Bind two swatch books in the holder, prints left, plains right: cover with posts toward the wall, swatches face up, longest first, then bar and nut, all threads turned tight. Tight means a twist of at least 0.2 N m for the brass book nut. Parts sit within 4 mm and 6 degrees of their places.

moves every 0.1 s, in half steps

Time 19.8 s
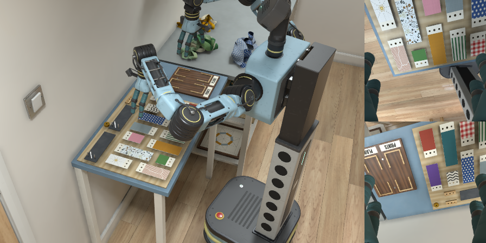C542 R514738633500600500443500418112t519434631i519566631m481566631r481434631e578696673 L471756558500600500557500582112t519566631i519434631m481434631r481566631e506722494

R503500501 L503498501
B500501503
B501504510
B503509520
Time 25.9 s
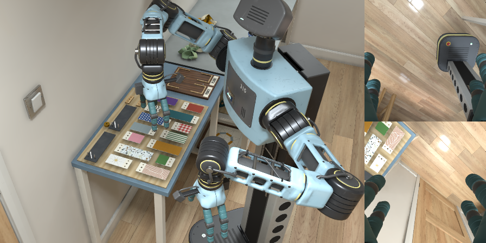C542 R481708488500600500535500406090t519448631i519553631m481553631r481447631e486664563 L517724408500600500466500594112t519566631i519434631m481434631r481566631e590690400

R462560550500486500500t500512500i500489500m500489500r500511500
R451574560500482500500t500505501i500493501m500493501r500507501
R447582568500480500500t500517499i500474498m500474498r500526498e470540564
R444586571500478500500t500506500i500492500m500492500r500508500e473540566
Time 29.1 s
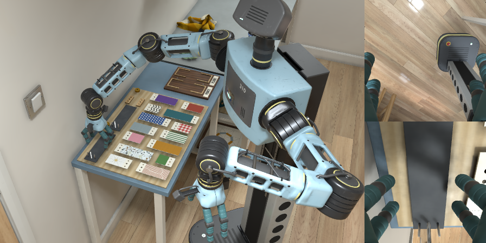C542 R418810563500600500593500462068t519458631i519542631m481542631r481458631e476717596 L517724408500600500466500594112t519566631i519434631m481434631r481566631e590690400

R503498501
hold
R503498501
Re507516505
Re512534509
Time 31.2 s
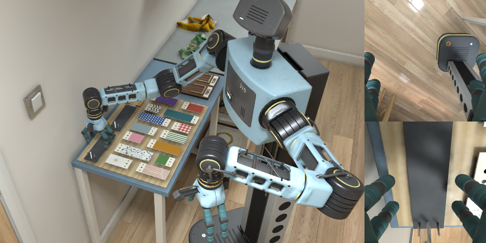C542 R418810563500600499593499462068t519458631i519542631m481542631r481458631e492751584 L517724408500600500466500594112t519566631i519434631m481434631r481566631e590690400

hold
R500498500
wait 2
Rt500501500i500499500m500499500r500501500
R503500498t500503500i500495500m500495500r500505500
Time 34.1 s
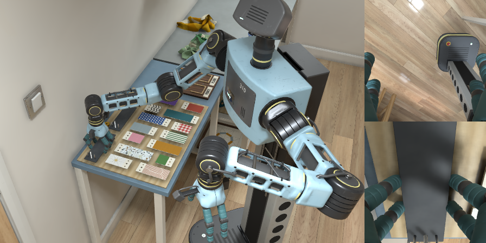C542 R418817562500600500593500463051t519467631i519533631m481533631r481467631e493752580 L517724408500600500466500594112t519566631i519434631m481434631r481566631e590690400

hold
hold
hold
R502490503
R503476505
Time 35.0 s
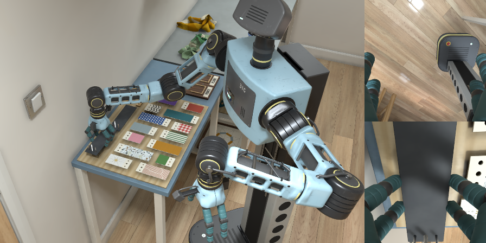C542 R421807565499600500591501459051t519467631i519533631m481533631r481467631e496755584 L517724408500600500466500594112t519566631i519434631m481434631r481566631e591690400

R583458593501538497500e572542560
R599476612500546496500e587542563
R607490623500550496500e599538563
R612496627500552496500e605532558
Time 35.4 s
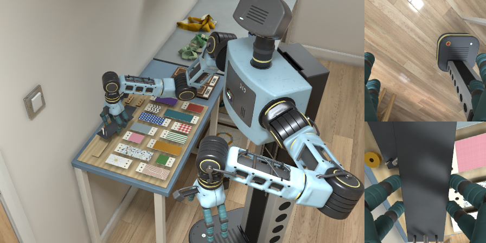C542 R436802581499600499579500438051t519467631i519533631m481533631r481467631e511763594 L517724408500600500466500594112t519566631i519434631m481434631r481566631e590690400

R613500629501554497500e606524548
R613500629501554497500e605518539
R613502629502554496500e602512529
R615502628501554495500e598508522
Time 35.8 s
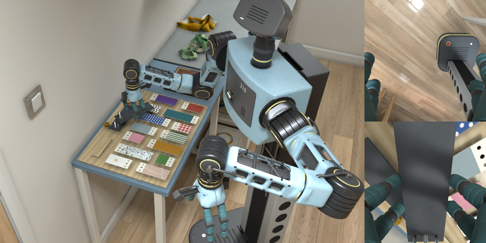C542 R455802602499600498556499417051t519467631i519533631m481533631r481467631e529767601 L517724408500600500466500594112t519566631i519434631m481434631r481566631e590690400

R614502626501554495500e592502516
R615500628501554497500e587498510
R613500629501554497500e579496505
R615500628502554496500e569494504
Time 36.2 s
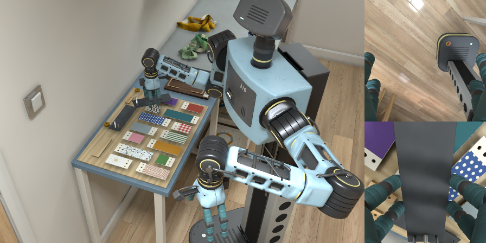C542 R474802623500600498528498404051t519467631i519533631m481533631r481467631e544767603 L517724408500600500466500594112t519566631i519434631m481434631r481566631e590690400

R615502628502554496500e560492505
R614502626502554496500e551490505
R614502626502554496500e543488507
R614506626502552496500e535486512
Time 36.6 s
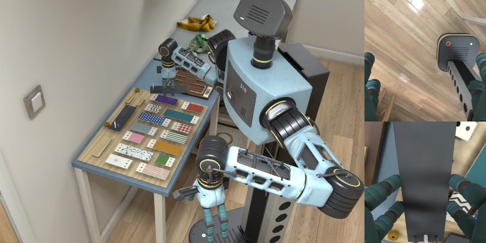C542 R490802641500600498501498400051t519467631i519533631m481533631r481467631e554765604 L517724408500600500466500594112t519566631i519434631m481434631r481566631e590690400

R609520622502550496500
R601534612502548496500
R583548593503540498500
R565554569502530499500
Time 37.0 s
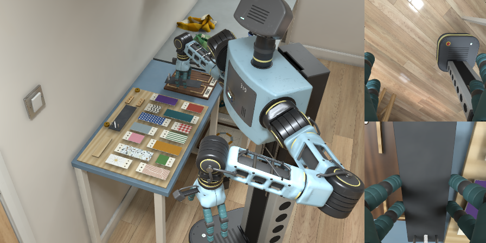C542 R509806662501600498471498404051t519467631i519533631m481533631r481467631e558763607 L517724408500600500466500594112t519566631i519434631m481434631r481566631e590690400

R541548543502518499500
R525536523502510499500
hold
hold
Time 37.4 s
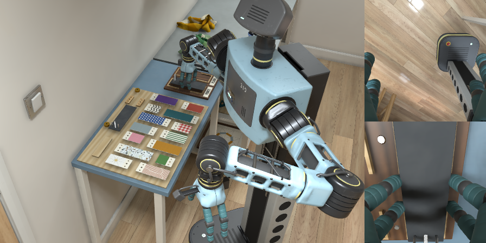C542 R514813668501600498463499407051t519467631i519533631m481533631r481467631e558763607 L517724409500600500466500594112t519566631i519434631m481434631r481566631e590690400

hold
hold
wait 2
R500502500
hold
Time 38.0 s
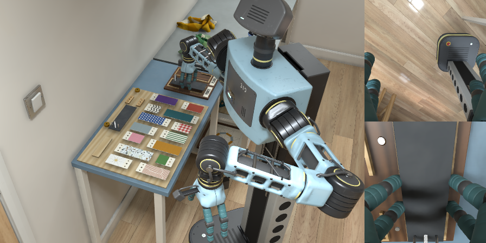C542 R514813668502600499463499407051t519467631i519533631m481533631r481467631e558763607 L517724408500600500466500594112t519566631i519434631m481434631r481566631e590690400

hold
hold
R497500502
R492500502
R489500504501500497500
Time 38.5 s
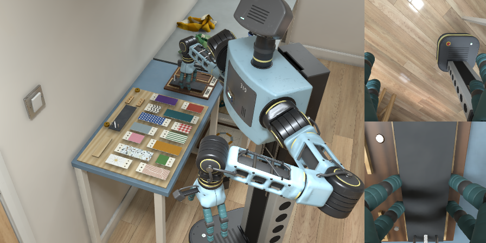C542 R513814668502600499463499407051t519467631i519533631m481533631r481467631e558763607 L517724408500600500466500594112t519566631i519434631m481434631r481566631e590690400

R489498504
hold
hold
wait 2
R502502499
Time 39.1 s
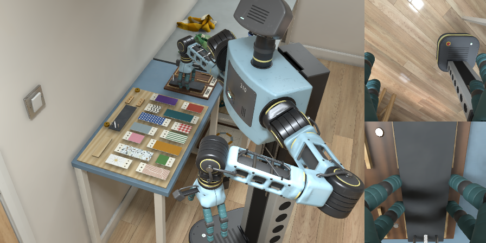C542 R512814668503600499463500407051t519467631i519533631m481533631r481467631e556763608 L517724408500600500466500594112t519566631i519434631m481434631r481566631e590690400

R502504499498498501500
R502508499
R500510500
R501510502
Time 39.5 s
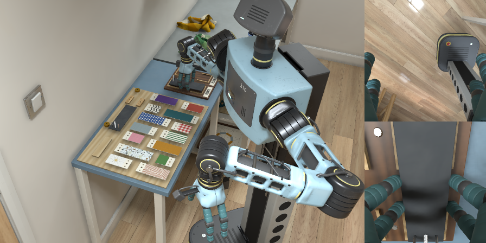C542 R512815668503600498463499407051t519467631i519533631m481533631r481467631e556763608 L517724408500600500466500594112t519566631i519434631m481434631r481566631e590690400

R500508500
R498506501
R497504502t500511498i500482496m500482496r500518496
Rt500504499i500494499m500494499r500506499
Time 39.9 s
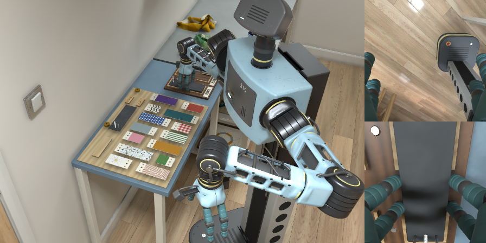C542 R512816668503600498463499407051t519467631i519534631m481533631r481467631e556763608 L517724408500600500466500594112t519566631i519434631m481434631r481566631e590690400

Rt500499500i500501500m500501500r500499500
R498500501t500497500i500503500m500503500r500497500
Rt500495500i500505500m500505500r500495500
Rt500494500i500505500m500505500r500494500
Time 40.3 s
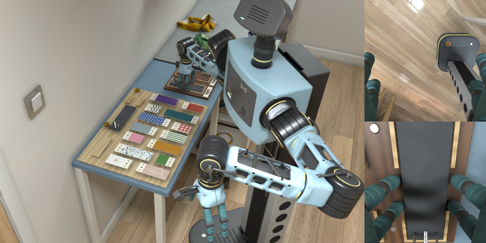C542 R511816669503600498463499407059t519463631i519538631m481538631r481463631e556763608 L517724408500600500466500594112t519566631i519434631m481434631r481566631e590690400

Rt500496500i500503500m500503500
Rt500499500
hold
Rr500500501
Rr500501500
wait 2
R503492501
R500480500t500497500i500503500m500503500r500497500
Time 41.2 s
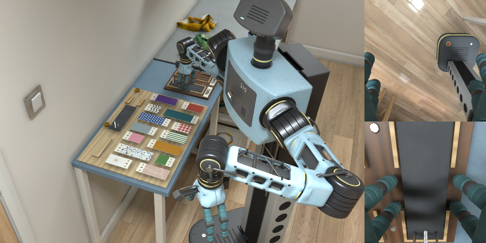C542 R511816669503600498463499407063t519460631i519540631m481539631r481461631e556763609 L517724408500600500466500594112t519566631i519434631m481434631r481566631e590690400

R494458494500496500500e498500501
R482442485500490500500i500502500m500502500
R463440468498476501500
R441452449498462501500
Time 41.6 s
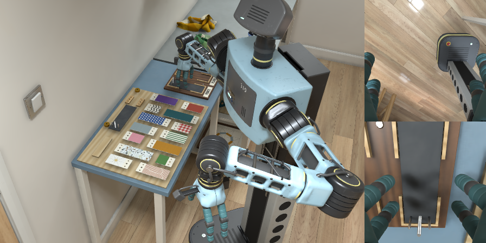C542 R509808666503600499468500405068t519458631i519542631m481542631r481458631e556762609 L517724409500600500466500594112t519566631i519434631m481434631r481566631e590690400

R414470427498446501500
R393486409499434503500
R380494398498424504500e463506503
R374498393498420504500e450504506
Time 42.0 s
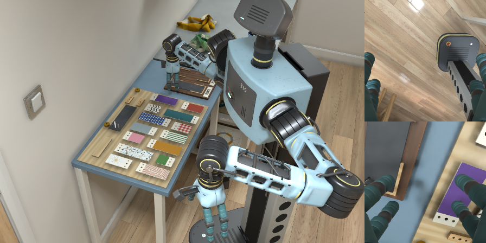C542 R493804653502600499502499400068t519458631i519542631m481542631r481458631e552763610 L517724408500600500466500594112t519566631i519434631m481434631r481566631e590690400

R373498391498420504500e441502511
R374500388498420504500e434498513
R375500390498420504500e423496514
R373500391498420504500e413492513
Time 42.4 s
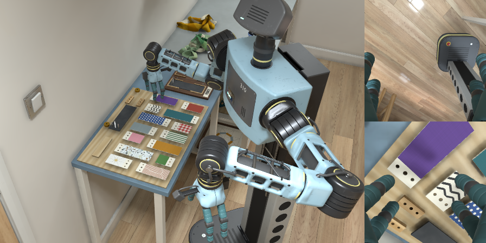C542 R471804635502600500547499412068t519458631i519542631m481542631r481458631e541763612 L517724408500600500466500594112t519566631i519434631m481434631r481566631e590690400

R373498391498420504500e407478523
R376498392498422504500e402470522
R386502402499428503500e404470509
R400508414499436503500e410472501
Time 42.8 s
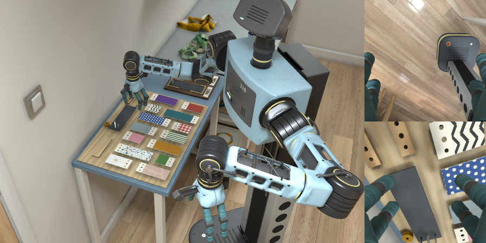C542 R450804617502600500581499441068t519458631i519542631m481542631r481458631e525759615 L517724408500600500466500594112t519566631i519434631m481434631r481566631e590690400

R424518435499452505500e431474500
R449528455498466504500
R473530476
R490524490499492503500
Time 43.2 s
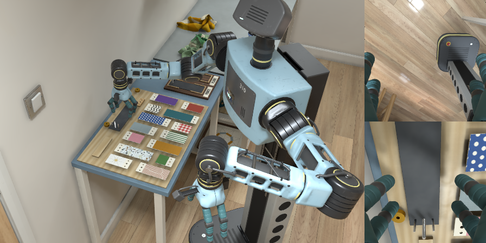C542 R439808608501600500592499461068t519458631i519542631m481542631r481458631e515755614 L517724408500600500466500594112t519566631i519434631m481434631r481566631e590690400

R496514498
hold
hold
R503500501
hold
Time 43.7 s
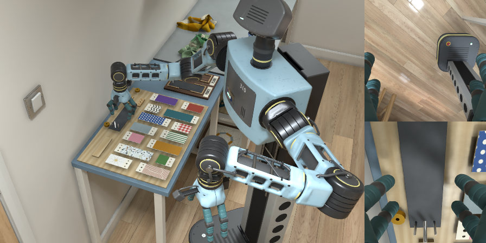C542 R438810608500600500592500462068t519458631i519542631m481542631r481458631e515756614 L517724408500600500466500594112t519566631i519434631m481434631r481566631e590690400

hold
R501508502500498500500t500503500i500496500m500496500r500504500
R499518503t500509500i500488499m500488499r500512499
R499528503t500504500i500494500m500494500r500506500
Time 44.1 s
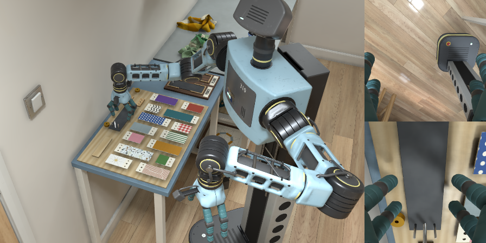C542 R438812608500600500593500463057t519463631i519536631m481535631r481464631e515756614 L517724408500600500466500594112t519566631i519434631m481434631r481566631e590690400

R501532502t500499500i500502500m500502500r500499500
R502528499
R503522501
Ri500502500r500498500
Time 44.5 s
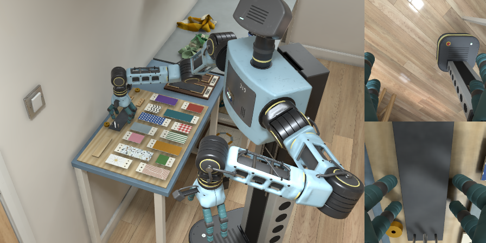C542 R438816608500600500593500463063t519460631i519539631m481539631r481461631e515756613 L517724408500600500466500594112t519566631i519434631m481434631r481566631e590690400

hold
hold
Rt500505500i500495500m500495500r500505500
R500500500
Rt500505500i500495500m500495500r500505500
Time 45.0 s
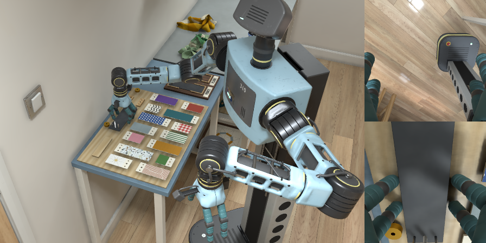C542 R438817608500600500593500463057t519464631i519537631m481537631r481464631e515756613 L517724408500600500466500594112t519566631i519434631m481434631r481566631e590690400

Rt500505500i500495500m500495500r500505500
Rt500505500i500499500m500499500r500501500
Ri500492499m500492499r500508499
Rt500510499i500482497m500482497r500517497
Rt500515497i500474494m500474494r500525494
Rr500524494
Rm500476494
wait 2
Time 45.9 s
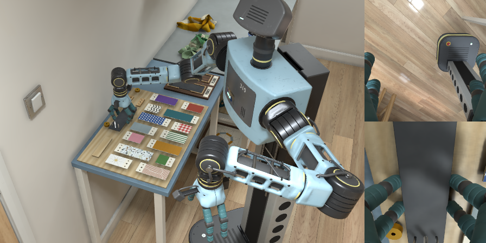C542 R438817608500600500593500463051t519467631i519534631m481534631r481467631e514756613 L517724408500600500466500594112t519566631i519434631m481434631r481566631e590690400

R503488501
R504476502
R511454512500504500500
R525440523500512500500
